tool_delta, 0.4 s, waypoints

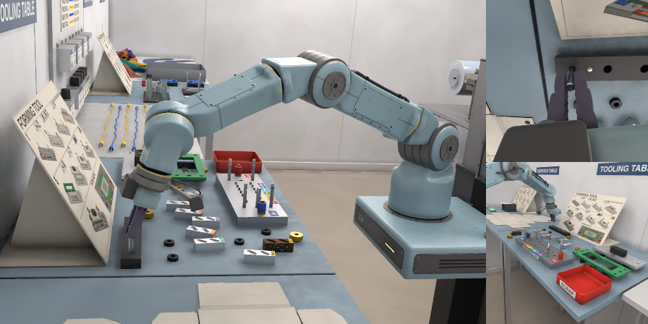R -170 414 961, -30 95 -10, -32 0 95, 8. Base. Camera 480, 2 27 96, 100 -7 0

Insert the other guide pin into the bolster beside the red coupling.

R499519449499500504492 B500500500
